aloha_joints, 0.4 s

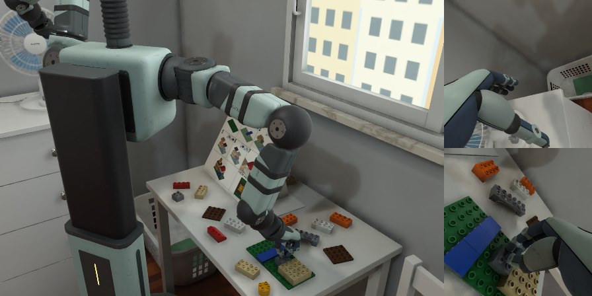R joints 96 112 -17 111 -55 22 -99, 80 -460 39, 3 -1 -100, 83 -56 3, 1, tips 11 31 104, 19 45 104, 5 44 103, -8 34 55. L joints 157 -2 -95 132 -73 -26 -45, 275 430 466, 0 0 -100, -100 0 0, 81, tips 13 10 103, 18 -89 104, 3 -90 105, -11 -90 102. Torso joints 799. Base. Camera -792 -670 792, 82 38 -43, 41 -91 -1
[2.743, -0.039, -1.661, 2.302, -1.275, -0.455, -0.785, 1.00, 0.013, 0.010, 0.103, 0.018, -0.089, 0.104, 0.003, -0.090, 0.105, -0.011, -0.090, 0.102, 1.668, 1.953, -0.301, 1.935, -0.960, 0.382, -1.720, 0.01, 0.011, 0.031, 0.104, 0.019, 0.045, 0.104, 0.005, 0.044, 0.103, -0.008, 0.034, 0.055, 0.799, 0.000, 0.000, 0.000]

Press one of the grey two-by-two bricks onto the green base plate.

[2.745, -0.044, -1.662, 2.300, -1.276, -0.459, -0.780, 1.00, 0.013, 0.010, 0.103, 0.018, -0.089, 0.104, 0.003, -0.090, 0.105, -0.011, -0.090, 0.102, 1.625, 1.931, -0.281, 1.953, -0.955, 0.386, -1.709, 0.10, 0.014, 0.030, 0.104, 0.021, 0.050, 0.106, 0.006, 0.052, 0.107, -0.008, 0.034, 0.056, 0.798, 0.000, 0.000, 0.000]
